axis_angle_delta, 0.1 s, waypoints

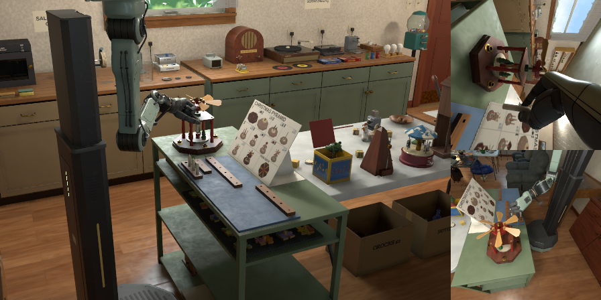R 497 277 1004, 73 -38 -56, 51 85 9, 0, tips 19 42 148, 22 69 150, 8 54 76, -13 52 68. Base. Camera -529 -1707 1772, 47 79 -38, 86 -51 1

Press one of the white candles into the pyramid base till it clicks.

position: 1.2 1.0 1.5; rotation: 0.00 0.00 1.00 9.0; gripper: 0.0; thumb: 0.2 1.1 -0.4; index: 0.2 -1.1 -0.4; middle: 0.0 -0.1 0.0; ring: 0.0 0.0 0.0
